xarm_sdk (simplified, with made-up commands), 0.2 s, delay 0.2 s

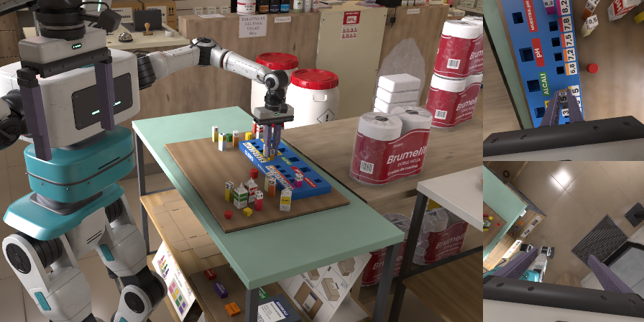R 410 -332 457, 0 0 -100, 0 -100 0, 128. L 373 525 64, 0 0 -100, -61 -79 0, 17. Base. Camera 986 -836 788, -42 79 -45, 87 49 3
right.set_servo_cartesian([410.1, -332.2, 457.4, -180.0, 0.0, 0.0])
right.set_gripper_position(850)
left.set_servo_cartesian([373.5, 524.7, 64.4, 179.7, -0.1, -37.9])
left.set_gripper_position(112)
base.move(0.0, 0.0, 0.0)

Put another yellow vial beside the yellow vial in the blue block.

right.set_servo_cartesian([410.3, -332.1, 457.4, -180.0, 0.0, 0.0])
left.set_servo_cartesian([373.4, 524.8, 64.7, 179.7, -0.1, -37.9])
left.set_gripper_position(212)
base.move(-0.3, 0.0, 0.0)
